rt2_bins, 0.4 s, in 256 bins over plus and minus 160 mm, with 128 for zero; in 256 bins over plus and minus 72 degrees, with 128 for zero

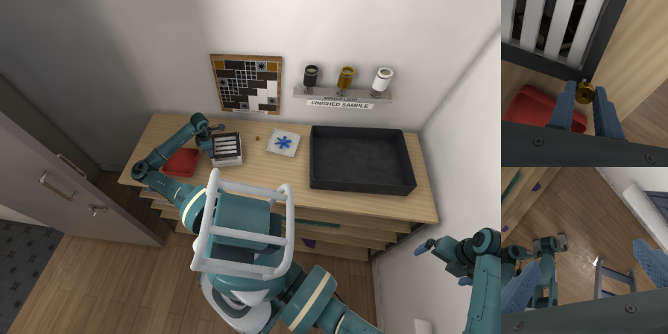R 362 -441 283, 0 0 -100, 0 -100 0, 110. L 284 485 123, 0 0 -100, -59 -81 0, 21. Base. Camera -67 -175 1055, 37 41 -84, 66 -75 -7

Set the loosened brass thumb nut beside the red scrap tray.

0 128 128 128 128 128 128 0 81 121 105 128 128 80 255 128 128 128
